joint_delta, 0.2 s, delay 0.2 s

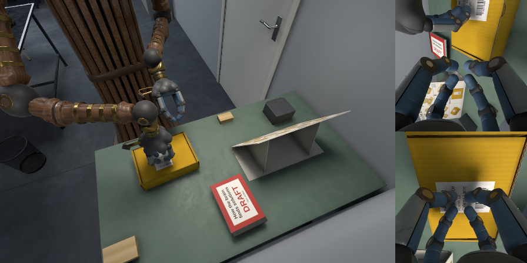R joints 29 40 -90 90 38 -90 -70, 581 6 96, 2 0 -100, -65 76 -2, 26, tips 0 -23 180, 22 0 179, 0 22 179, -23 0 180. L joints -25 -33 -2 129 -27 -51 80, 478 133 178, 78 -2 -63, -46 -71 -54, 22, tips 0 21 179, 21 0 178, 0 -21 179, -21 0 179. Torso joints 554. Base. Camera 1028 -24 849, -53 25 -81, 46 89 -2

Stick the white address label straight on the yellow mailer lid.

R502492492491493511498499t500501500m500500500r500500500 L467473619545620501427501t500500500i500500500m500501500r500500500 B500500500
